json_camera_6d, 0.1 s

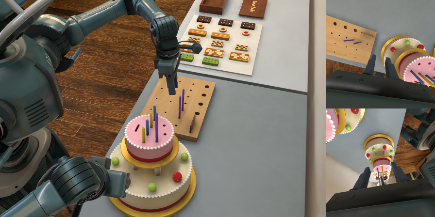R -113 155 779, 12 20 97, -98 -13 15, 60. L 32 -66 1146, 13 77 62, -22 64 -74, 27. Base. Camera 1822, 0 -75 -66
{"right": {"position": [-0.113, 0.155, 0.779], "rotation": [-0.158, 0.971, -0.177, -0.980, -0.132, 0.147], "gripper": 0.060}, "left": {"position": [0.032, -0.066, 1.146], "rotation": [0.967, 0.043, -0.251, -0.221, 0.635, -0.740], "gripper": 0.027}, "base": [0.000, 0.000, 0.000]}

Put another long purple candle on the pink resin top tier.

{"right": {"position": [-0.113, 0.155, 0.780], "rotation": [-0.159, 0.971, -0.178, -0.980, -0.133, 0.150], "gripper": 0.060}, "left": {"position": [0.044, -0.074, 1.198], "rotation": [0.978, 0.008, -0.209, -0.164, 0.646, -0.745], "gripper": 0.027}, "base": [0.000, 0.000, 0.000]}
